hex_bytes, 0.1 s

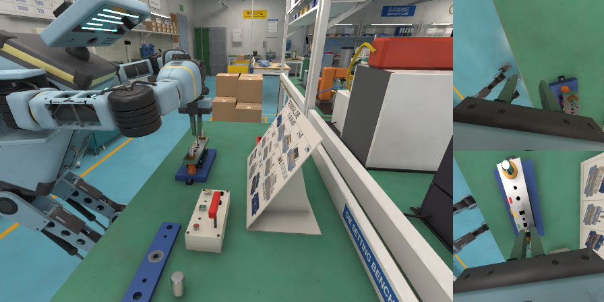R -106 293 804, 1 100 0, 99 -1 -12, 11. L -195 283 1084, 0 100 -1, 80 -1 -60, 45. Base. Camera 449, 0 42 91, 100 0 0

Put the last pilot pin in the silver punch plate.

8237E982B800800800FFF80080080080080080097C800800800
